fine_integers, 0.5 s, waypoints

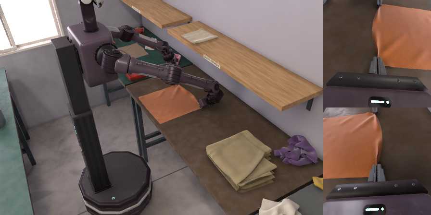R 596 -216 17, -3 70 -71, 100 2 -2, 2. L 599 84 17, -4 -70 -71, -100 4 3, 2. Base. Camera -280 -1539 1176, 33 73 -59, 89 -46 -7
59605,-21607,1652,-17447,-17701,-6906,208,59920,8402,1667,17314,-17753,6834,171,0,0,0

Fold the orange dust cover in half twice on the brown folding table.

58889,-21688,1652,-17469,-17743,-6693,0,59026,8412,1467,17344,-17845,6880,0,-6,58,4
